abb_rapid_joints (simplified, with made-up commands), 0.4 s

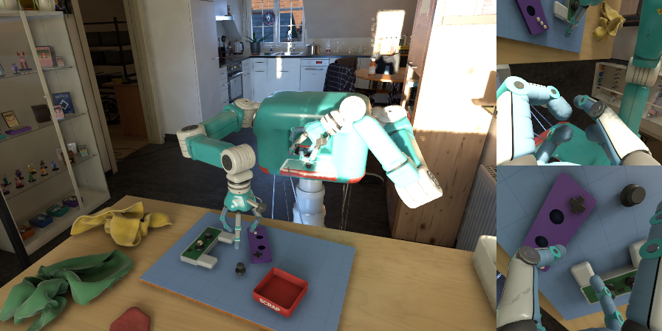R joints 85 35 -62 77 -97 97 -47, 542 -122 878, 2 -1 -100, 26 -97 1, 45, tips 0 -30 123, 97 0 108, 0 28 123, -93 0 111. L joints 68 26 -24 124 -101 89 58, 360 -17 1047, 12 -76 -64, 76 -35 55, 6, tips 0 0 123, 20 0 91, 0 -20 91, -20 0 91. Torso joints 342. Camera 1217 150 1408, -85 -31 -42, -32 95 -4
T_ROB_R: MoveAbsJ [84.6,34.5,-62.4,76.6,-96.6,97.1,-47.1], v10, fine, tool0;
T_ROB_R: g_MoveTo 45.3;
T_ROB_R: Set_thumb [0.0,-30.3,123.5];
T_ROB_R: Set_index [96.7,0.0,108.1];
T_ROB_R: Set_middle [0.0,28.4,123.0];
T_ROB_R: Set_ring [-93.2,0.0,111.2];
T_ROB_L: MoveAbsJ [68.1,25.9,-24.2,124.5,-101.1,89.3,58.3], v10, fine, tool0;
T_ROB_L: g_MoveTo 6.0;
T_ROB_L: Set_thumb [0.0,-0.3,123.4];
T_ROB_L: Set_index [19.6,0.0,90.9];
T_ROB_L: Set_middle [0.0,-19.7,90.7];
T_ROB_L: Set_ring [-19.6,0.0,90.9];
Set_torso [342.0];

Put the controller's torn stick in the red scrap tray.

T_ROB_R: MoveAbsJ [83.0,40.6,-61.3,67.4,-96.3,96.2,-45.9], v300, fine, tool0;
T_ROB_R: g_MoveTo 11.6;
T_ROB_R: Set_thumb [0.0,-10.6,117.4];
T_ROB_R: Set_index [94.4,0.0,109.9];
T_ROB_R: Set_middle [0.0,6.0,114.2];
T_ROB_R: Set_ring [-94.9,0.0,110.0];
T_ROB_L: g_MoveTo 6.2;
T_ROB_L: Set_thumb [0.0,-0.1,123.5];
T_ROB_L: Set_index [19.8,0.0,90.8];
T_ROB_L: Set_middle [0.0,-19.8,90.6];
T_ROB_L: Set_ring [-19.7,0.0,90.8];
